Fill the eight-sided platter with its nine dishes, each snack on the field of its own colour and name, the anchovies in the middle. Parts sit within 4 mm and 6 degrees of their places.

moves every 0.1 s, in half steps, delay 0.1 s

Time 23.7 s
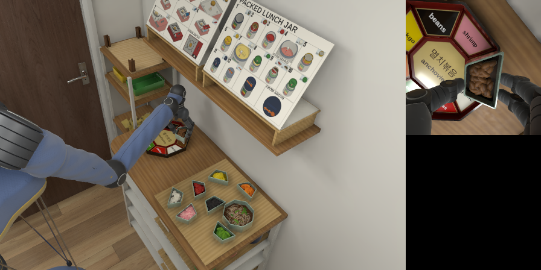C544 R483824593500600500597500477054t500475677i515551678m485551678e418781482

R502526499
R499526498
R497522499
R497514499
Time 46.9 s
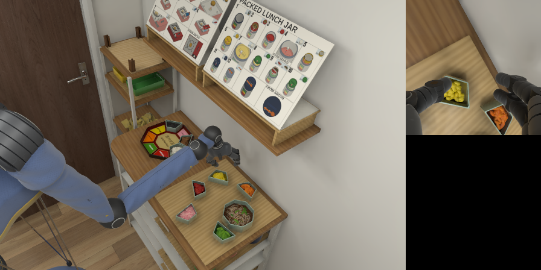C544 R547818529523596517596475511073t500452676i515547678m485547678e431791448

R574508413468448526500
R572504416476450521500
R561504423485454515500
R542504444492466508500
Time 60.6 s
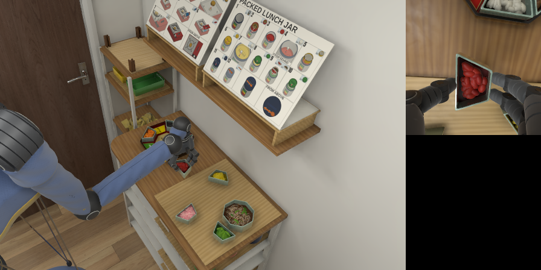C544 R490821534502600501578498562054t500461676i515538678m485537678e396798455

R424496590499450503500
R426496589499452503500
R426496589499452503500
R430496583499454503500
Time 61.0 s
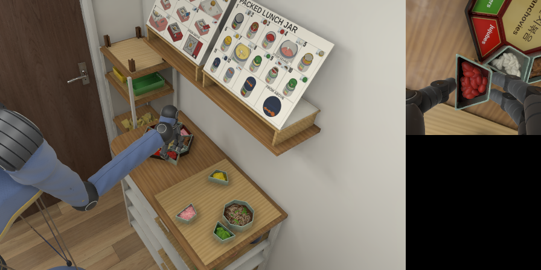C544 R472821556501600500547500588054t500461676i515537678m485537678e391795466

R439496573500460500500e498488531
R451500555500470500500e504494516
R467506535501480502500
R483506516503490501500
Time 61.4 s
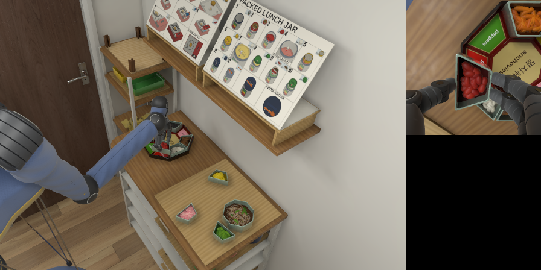C544 R462822568500600499526501597054t500461676i515537678m485537678e390793469

hold
R497498499
hold
hold
R498502501
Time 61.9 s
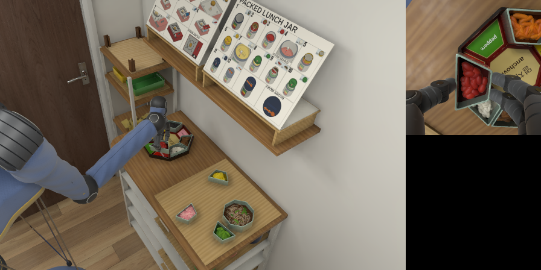C544 R461823569500600500523500597054t500461676i515537678m485537678e390793470

R498510501500498500500
R497520499
R497526499
R497528499500500500500
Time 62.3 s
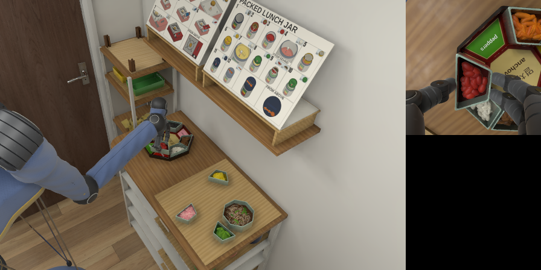C544 R461826569500600500522500597054t500461676i515537678m485537678e390793469

R498524501
R497518499
R497512499
R497508499
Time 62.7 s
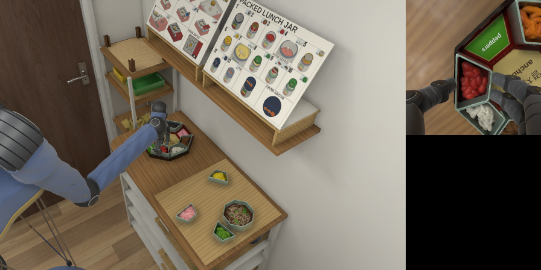C544 R461832569500600500522500597054t500461676i515537678m485537678e392794467

R497506499
hold
R497500499
hold
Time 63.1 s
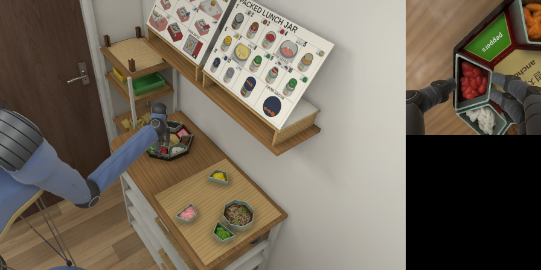C544 R461833569500600500522500597054t500461676i515537678m485537678e392794466

hold
Rt500512498i500491499m500491499
Rt500503500i500497500m500497500
R497498499t500499500i500501500m500501500
R497494499t500498500i500502500m500502500
R497478499t500497500i500503500m500503500
R498458494500498500500t500496500i500505500m500504500
R505438476502492499500t500488500i500513500m500513500
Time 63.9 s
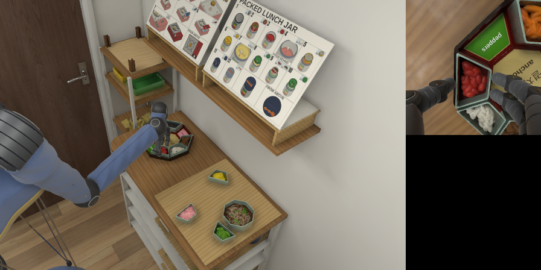C544 R462829569500600500522500598061t500457677i515541678m485541678e391794467

R516434450503486497500t500483500i500517500m500517500e486504493
R528452415509476490500e490522444
R538476387514468486500m500508500e485538400
R543486374519464479500e473540381
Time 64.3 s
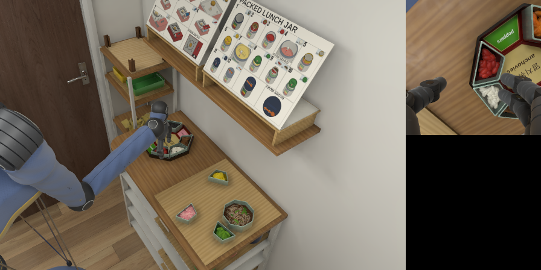C544 R467820553505600507505492600093t500441677i515557678m485557678e386798457

R544486371521462472500e456532388
R541488373514464471500
R542492377506466474500e457516416
R545496378496466480500e473512435
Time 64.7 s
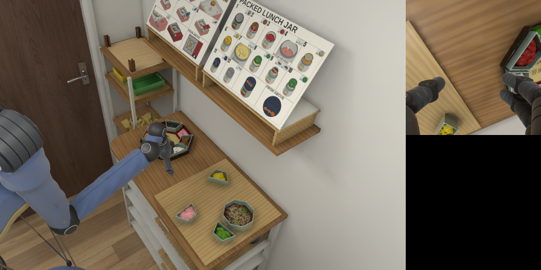C544 R476817530518596521479482596095t500440677i515558678m485558678e377803440

R547500379484466487500e491508456
R546504381476466499500e514504481
R548506385471466508500
R548508385470466512500
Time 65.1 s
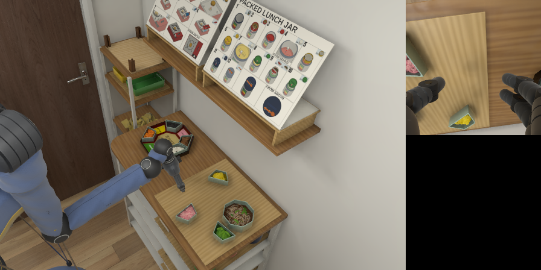C544 R488819501516598514451495587095t500440677i515558678m485558678e373804434

R547508383474466515500
R543508389480468510500
R535506401488472503500
R525506429492480501500
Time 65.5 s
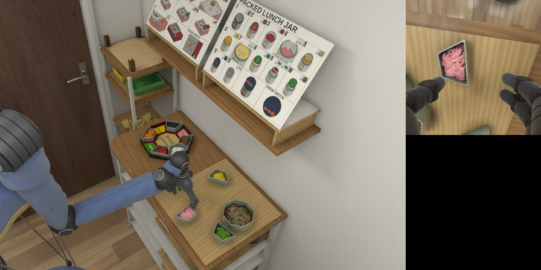C544 R497821477507600505432501573095t500440677i515558678m485558678e378803440

R515510457494488502500
R507508480496494502500
hold
hold
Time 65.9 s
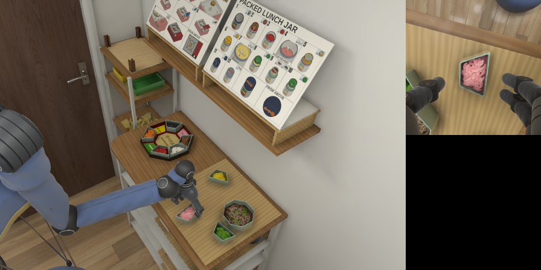C544 R499823471505600503427501569095t500440677i515558678m485558678e379803440

hold
R498512496497500503500t500504500i500497500m500497500
R500528496496502506500t500513500i500488500m500488500
R500538496496502506500
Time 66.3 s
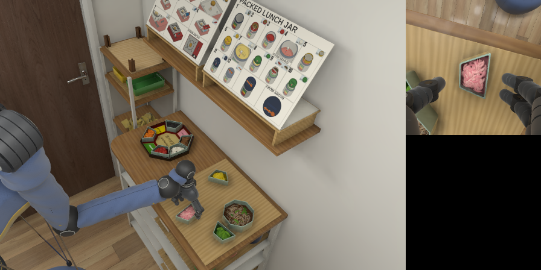C544 R499826471503600501428501569087t500445677i515554678m485554678e381803439

R498536496496502506500t500511500i500488500m500488500
R497526497t500511500i500488500m500488500
R497514499t500501500i500499500m500499500
Rt500508499i500494499m500494499
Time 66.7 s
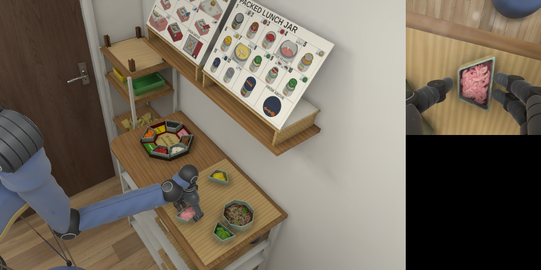C544 R499832470500600499428500570061t500458677i515541678m485541678e381804436

R497500499t500518496i500486497m500485497
Rt500529492i500477495m500477495
R497494499t500526492
R498476501501500497500i500479496m500479496
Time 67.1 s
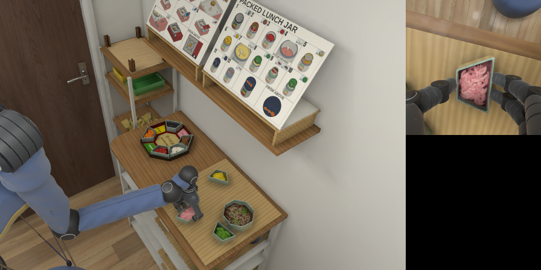C544 R499833470500600499428500570054t500462676i515538677m485538677e381804436

R497456503502500495500t500523493i500481496m500481496
R493444525505508491500t500522494i500482496m500482496
R492442553507520491500t500520495i500483497m500483497
R490460586507534495500i500484497m500484497
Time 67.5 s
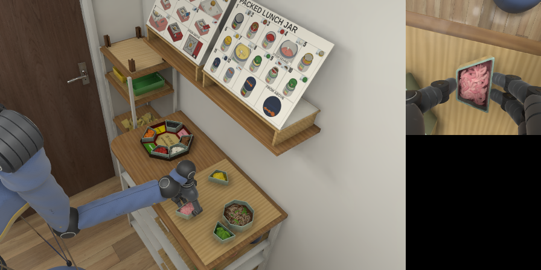C544 R499824474504600502432502573054t500462676i515538678m485538678e381803438

R490484608504542500500t500519496
R489498619504544505500t500518496i500485497m500485497
R489498621504546505500
R488498622504546505500t500517496i500486497m500486497
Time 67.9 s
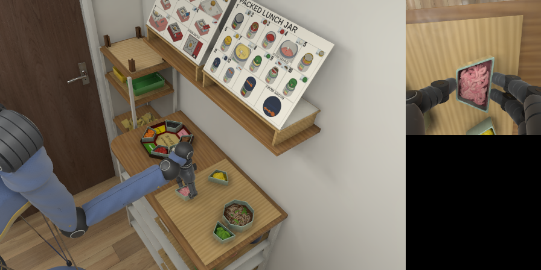C544 R497821501505600502461500592054t500462676i515538678m485538678e390803438

R488496622502546506500
R488496622502546506500t500516496i500487497m500487497
R488496622502546504500
R488496622500546504500
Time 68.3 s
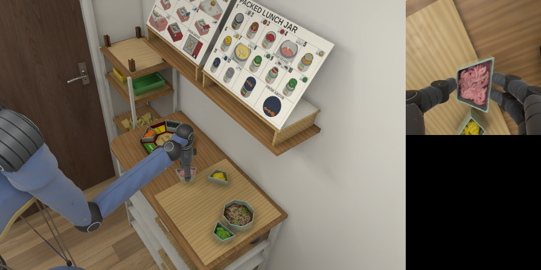C544 R495822523502600501490500599054t500462676i515538678m485538678e399801443

R488496624500546504500
R488496624502546504500
R488496624503546501500
R488494622504546498500
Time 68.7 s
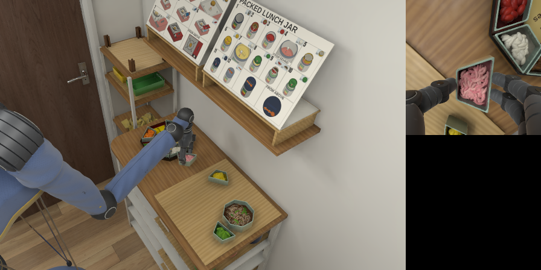C544 R493822553500600498528502596054t500462676i515538678m485538678e414794457

R489494621504546498500
R489494619504546500500
R488494622504546500500
R488494622502546499500
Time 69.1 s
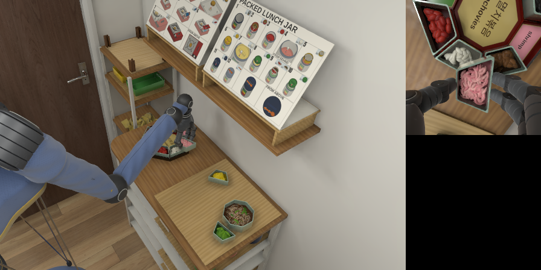C544 R491822575500600499555501583054t500462676i515538678m485538678e421788468

R488494622502546499500
R489496610504542498500
R491496594504536498500
R493500566504526498500
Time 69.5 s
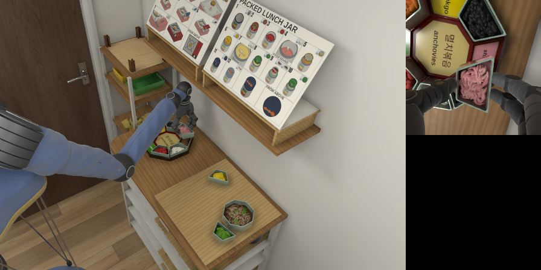C544 R490822600500600498579501561054t500462676i515538678m485538678e426775486

R493504540504516498500
R494504518
R498498505502502499500
R497496499
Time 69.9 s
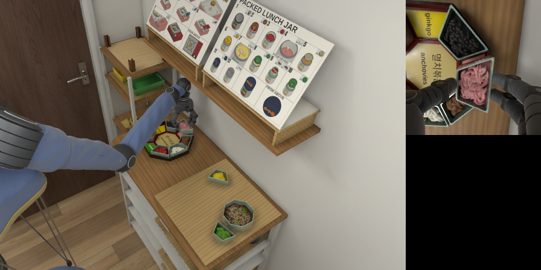C544 R489824608500600499585500553054t500462676i515538678m485538678e427769494

hold
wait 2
R497504499
R496512500503500501500
R496520500
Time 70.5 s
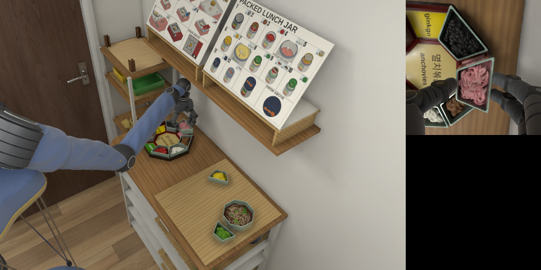C544 R489824608500600499585500553054t500462676i515538678m485538678e427770494

R496524500
R497522499
R497520499
R497514499
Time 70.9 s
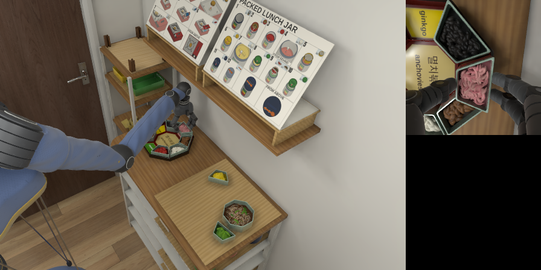C544 R488830608500600500585500553054t500461676i515538678m485538678e425770494

R497510499
R497504499
R497502499
hold
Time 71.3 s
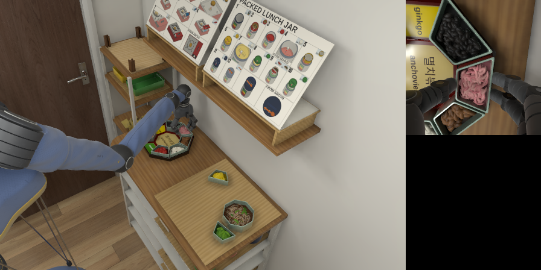C544 R488833608500600500585500553054t500462676i515538678m485538678e425770494

R497498499
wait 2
Rt500508499i500493499m500493499
R497496499t500501500i500499500m500499500
Rt500498500i500501500m500501500
R497492499t500497500i500503500m500503500
R497478499t500497500i500504500m500504500
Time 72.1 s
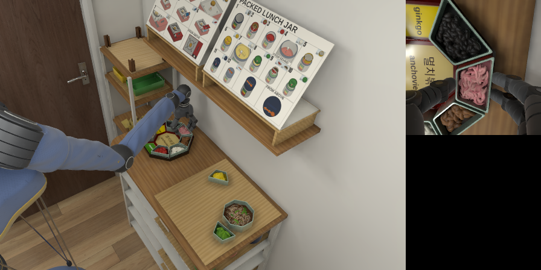C544 R488833608500600500585500553058t500459676i515539678m485540678e425770494

R500460496t500492500i500508500m500508500
R510448476501494497500t500485500i500515500m500515500
R524444453505488496500t500484500i500515500m500515500
R536458429515482489500
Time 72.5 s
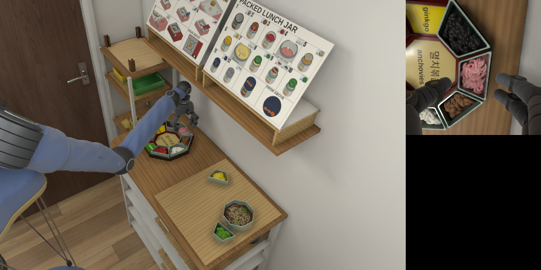C544 R490825605501600501583498555080t500448677i515550678m485550678e426771492

R545474414525480481500
R546484407532478474500
R548482407534478467500
R548482402530478462500
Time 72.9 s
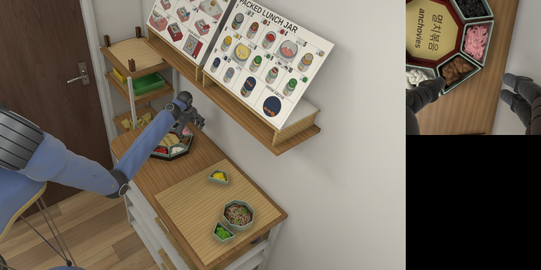C544 R502819585517595525570470565094t500441676i515557678m485558678e418790466

R553484398523478462500
R559490398511478469500
R561498397492478480500
R563504401474478495500
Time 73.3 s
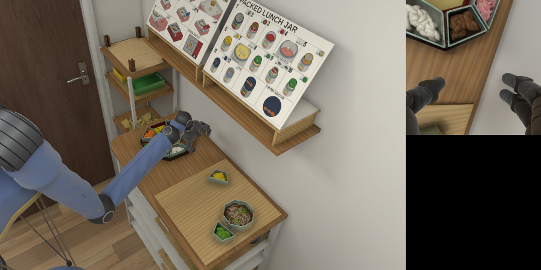C544 R514817564531588537550452572095t500441676i515558678m485558678e411798447

R564510404461478512500
R563514407455478523500
R563516407454478530500
R560512408460478529500
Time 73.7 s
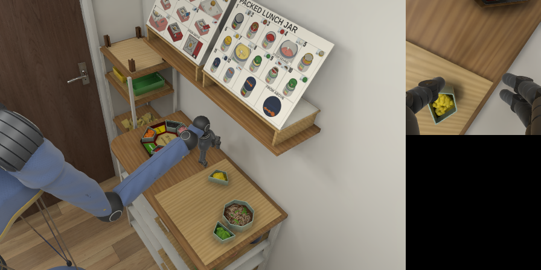C544 R528821543514598513540482590095t500441676i515558678m485558678e423793453

R552506416471478525500
R539506432483484516500
R524508458490490508500
R510510476494494502500
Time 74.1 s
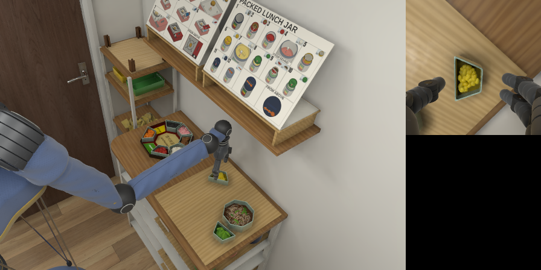C544 R537824529500600500530500596095t500441676i515558678m485558678e432788457

hold
hold
hold
hold
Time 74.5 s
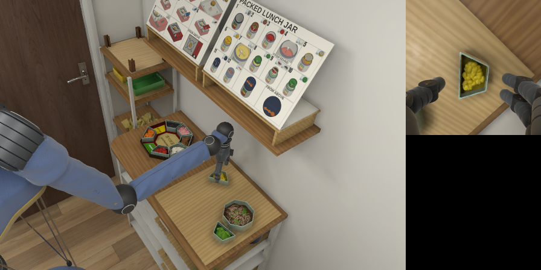C544 R537824528500600499529501596095t500441676i515558678m485558678e433788456

R497508499502500499500t500509500i500492500m500492500
R496522500t500513500i500488500m500488500
R495530498i500488500m500488500
R497528497t500511500i500488500m500488500
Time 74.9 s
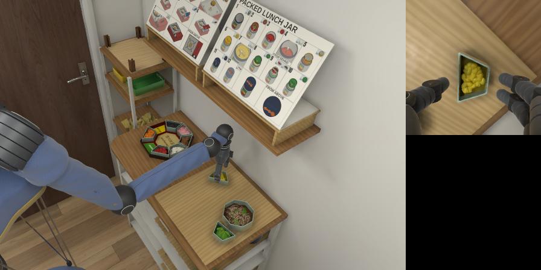C544 R537828528500600500529500596077t500450677i515549678m485550678e432789455

R497522499t500511500i500488500m500488500
R496512502t500504500i500497500m500497500
R498502501t500513497i500490498m500490498
R497498499t500521494i500484496m500484496
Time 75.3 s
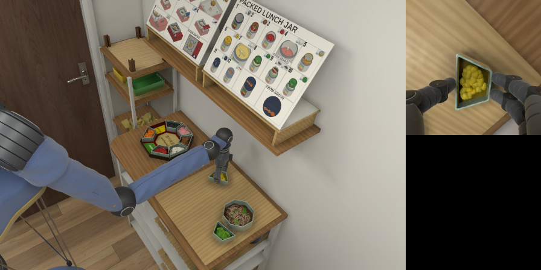C544 R537833528500600500529500596057t500460676i515539678m485539678e432789454

Rt500526492i500480495m500480495
R497492499t500525493i500479495m500479495
R497474499t500524494i500480496m500480496
R494454502500502500500t500523494i500481496m500481496
R479442517500514500500t500522494i500482496m500482496
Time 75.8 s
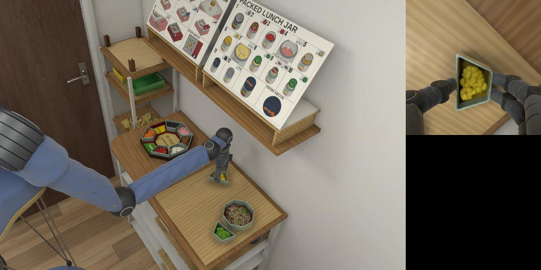C544 R537830528500600500529500596054t500462676i515538678m485538677e432789455

R461442538500528500500t500521495i500483497m500483497
R438460560500544500500t500520495i500484497m500484497
R424482577500558500500
R416496584501564502500t500519496m500485497
